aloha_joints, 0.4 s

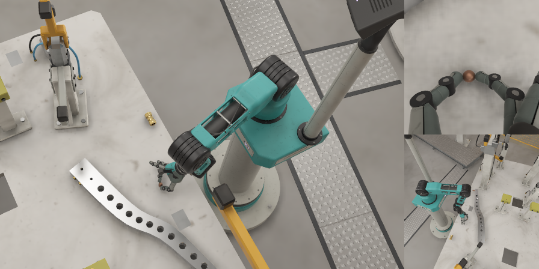R joints -16 84 125 29 -57 133, 426 13 18, 56 -12 -82, -13 -99 5, 15, tips 0 -19 120, 19 84 110, 0 11 120, -19 84 110. Camera 795 609 1946, -28 -33 -90, -87 48 10
[-0.276, 1.467, 2.183, 0.510, -0.995, 2.325, 0.14, 0.000, -0.019, 0.120, 0.019, 0.084, 0.110, 0.000, 0.011, 0.120, -0.019, 0.084, 0.110]

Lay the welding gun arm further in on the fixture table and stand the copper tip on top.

[-0.276, 1.468, 2.182, 0.509, -0.996, 2.324, 0.23, 0.000, -0.020, 0.121, 0.019, 0.086, 0.109, 0.000, 0.016, 0.123, -0.019, 0.086, 0.109]
